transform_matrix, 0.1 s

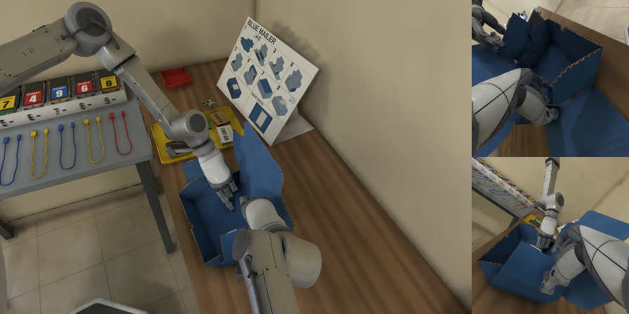R 593 -83 126, 8 33 -94, 21 92 34, 27, tips 15 21 122, 17 80 123, 7 47 81, -11 43 71. L 627 108 19, 32 2 -95, 7 100 4, 31, tips 16 -34 134, 23 -113 134, 6 -48 123, -11 -46 122. Base. Camera 372 -407 795, 34 59 -74, 86 -50 -1
right matrix: -0.974 0.213 0.076 0.593 0.226 0.918 0.327 -0.083 0.000 0.336 -0.942 0.126; gripper: 0.027; thumb: 0.015 0.021 0.122; index: 0.017 0.080 0.123; middle: 0.007 0.047 0.081; ring: -0.011 0.043 0.071
left matrix: -0.946 0.071 0.316 0.627 0.081 0.997 0.019 0.108 -0.314 0.044 -0.949 0.019; gripper: 0.031; thumb: 0.016 -0.034 0.134; index: 0.023 -0.113 0.134; middle: 0.006 -0.048 0.123; ring: -0.011 -0.046 0.122
base: 0.000 0.000 0.000

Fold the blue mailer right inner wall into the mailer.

right matrix: -0.973 0.215 0.078 0.593 0.229 0.916 0.330 -0.093 -0.001 0.339 -0.941 0.124; gripper: 0.025; thumb: 0.015 0.023 0.121; ring: -0.011 0.043 0.072
left matrix: -0.948 0.053 0.315 0.627 0.087 0.992 0.095 0.111 -0.307 0.118 -0.944 -0.002; gripper: 0.015; thumb: 0.023 -0.067 0.118; index: 0.030 -0.111 0.135; middle: 0.003 -0.034 0.113; ring: -0.012 -0.034 0.113
